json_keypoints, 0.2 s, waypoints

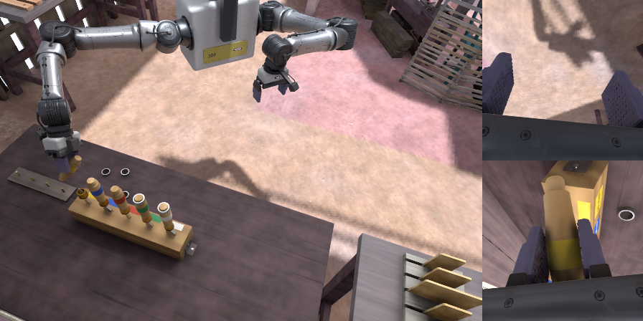R 413 -698 181, 49 -16 -86, -62 63 -47, 32. L 448 3 277, 0 0 -100, 0 -100 0, 94. Base. Camera 1151 -518 983, -53 32 -79, 45 89 6
{"right": {"points": [354.8, -678.8, 284.3, 429.2, -714.5, 193.5, 397.2, -682.0, 169.2]}, "left": {"points": [448.4, 2.9, 396.8, 448.4, -54.1, 276.8, 448.4, 59.9, 276.8]}, "base": [0.0, 0.0, 0.000]}

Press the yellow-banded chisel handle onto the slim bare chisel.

{"right": {"points": [385.4, -686.8, 322.1, 462.1, -701.0, 230.4, 457.1, -682.0, 225.5]}, "left": {"points": [448.4, 2.1, 396.4, 448.4, -54.9, 276.4, 448.4, 59.1, 276.4]}, "base": [0.1, 0.0, 0.000]}
